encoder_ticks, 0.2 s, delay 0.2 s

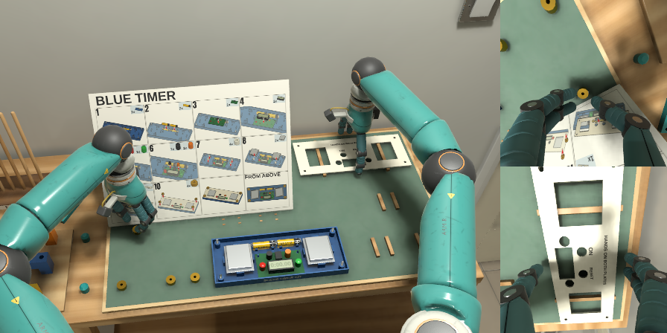R joints 118 64 -86 47 102 -91 19, 665 -392 41, 1 0 -100, 98 -19 1, 120, tips 0 -69 146, 12 67 147, -12 68 147. L joints 124 58 -84 79 -77 90 94, 598 162 53, -1 -1 -100, 70 71 -1, 20, tips 0 19 145, 12 -18 147, -12 -18 146. Torso joints 352. Base. Camera -124 135 985, 63 -21 -74, -31 -95 1
3395,2780,1073,2580,3204,1017,2266,120,0,-69,146,12,67,147,-12,68,147,3460,2705,1097,2949,1177,3068,3116,20,0,19,145,12,-18,147,-12,-18,146,352,0,0,2048

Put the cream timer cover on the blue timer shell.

3374,2781,1078,2593,3201,1036,2273,120,0,-69,146,12,68,147,-12,68,147,3460,2705,1097,2949,1177,3068,3117,21,0,19,145,12,-18,147,-12,-18,146,352,0,0,2048
